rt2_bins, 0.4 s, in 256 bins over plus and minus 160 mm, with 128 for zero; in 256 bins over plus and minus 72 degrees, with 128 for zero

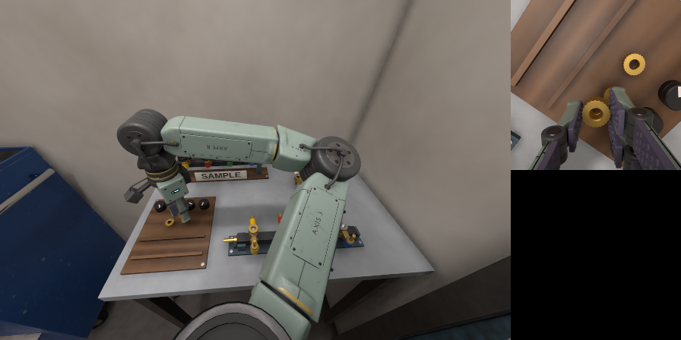R 573 83 73, 1 1 -100, 90 43 1, 24. Base. Camera 238 -26 468, 73 -23 -64, -30 -95 0

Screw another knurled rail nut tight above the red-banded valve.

0 110 86 138 127 128 157 217 128 128 128
